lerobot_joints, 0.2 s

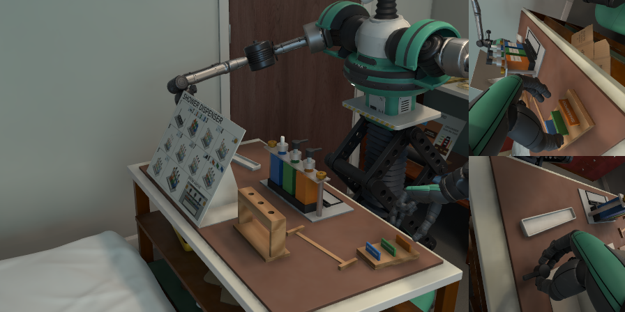R joints 73 29 -68 41 97 -94 -128, 569 -247 870, 20 -1 -98, -68 72 -14, 18, tips 15 29 124, 24 62 125, 6 62 125, -10 41 63, -21 39 57. L joints 45 100 -76 83 160 -61 -157, 366 522 899, 56 -5 -83, 9 100 0, 63, tips 15 -8 124, 24 -86 125, 7 -86 125, -10 -40 66, -21 -39 59. Torso joints 296. Base. Camera 1292 1424 1627, -42 -82 -40, -89 46 -1
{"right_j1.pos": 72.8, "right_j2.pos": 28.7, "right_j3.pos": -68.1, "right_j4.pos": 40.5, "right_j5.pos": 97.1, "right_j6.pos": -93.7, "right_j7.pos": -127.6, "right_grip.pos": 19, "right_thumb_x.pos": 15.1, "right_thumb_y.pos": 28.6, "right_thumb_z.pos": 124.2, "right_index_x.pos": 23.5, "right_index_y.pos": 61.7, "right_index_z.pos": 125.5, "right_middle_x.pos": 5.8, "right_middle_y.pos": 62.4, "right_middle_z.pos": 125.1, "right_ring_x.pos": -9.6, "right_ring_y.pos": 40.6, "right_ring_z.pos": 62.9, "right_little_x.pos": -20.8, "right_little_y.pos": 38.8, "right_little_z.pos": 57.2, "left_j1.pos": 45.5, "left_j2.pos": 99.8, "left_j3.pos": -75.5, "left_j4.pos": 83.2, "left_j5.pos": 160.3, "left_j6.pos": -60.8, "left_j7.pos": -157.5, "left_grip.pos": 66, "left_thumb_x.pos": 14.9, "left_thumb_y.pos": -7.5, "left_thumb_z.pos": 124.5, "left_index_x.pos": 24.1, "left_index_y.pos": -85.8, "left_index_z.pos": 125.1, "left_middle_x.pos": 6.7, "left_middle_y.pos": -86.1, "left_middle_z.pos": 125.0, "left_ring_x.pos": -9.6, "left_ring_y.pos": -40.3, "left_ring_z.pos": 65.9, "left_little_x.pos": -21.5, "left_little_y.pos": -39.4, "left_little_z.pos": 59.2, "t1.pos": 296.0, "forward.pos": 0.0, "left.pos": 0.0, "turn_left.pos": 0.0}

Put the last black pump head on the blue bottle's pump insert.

{"right_j1.pos": 73.3, "right_j2.pos": 36.0, "right_j3.pos": -67.7, "right_j4.pos": 56.7, "right_j5.pos": 100.5, "right_j6.pos": -89.8, "right_j7.pos": -108.7, "right_grip.pos": 4, "right_thumb_x.pos": 16.0, "right_thumb_y.pos": 41.7, "right_thumb_z.pos": 120.7, "right_index_x.pos": 22.6, "right_index_y.pos": 55.3, "right_index_z.pos": 123.5, "right_middle_x.pos": 5.8, "right_middle_y.pos": 55.9, "right_middle_z.pos": 122.6, "right_ring_x.pos": -9.7, "right_ring_y.pos": 40.7, "right_ring_z.pos": 61.1, "right_little_x.pos": -20.1, "right_little_y.pos": 39.8, "right_little_z.pos": 54.5, "left_j1.pos": 45.4, "left_j2.pos": 99.6, "left_j3.pos": -75.6, "left_j4.pos": 83.0, "left_j5.pos": 160.4, "left_j6.pos": -60.8, "left_j7.pos": -157.6, "left_grip.pos": 66, "left_thumb_x.pos": 15.0, "left_thumb_y.pos": -7.3, "left_thumb_z.pos": 124.4, "left_index_x.pos": 24.1, "left_index_y.pos": -86.0, "left_index_z.pos": 125.1, "left_middle_x.pos": 6.6, "left_middle_y.pos": -86.2, "left_middle_z.pos": 125.0, "left_ring_x.pos": -9.7, "left_ring_y.pos": -40.4, "left_ring_z.pos": 65.2, "left_little_x.pos": -21.2, "left_little_y.pos": -39.3, "left_little_z.pos": 58.6, "t1.pos": 296.8, "forward.pos": 0.0, "left.pos": -0.2, "turn_left.pos": 0.0}
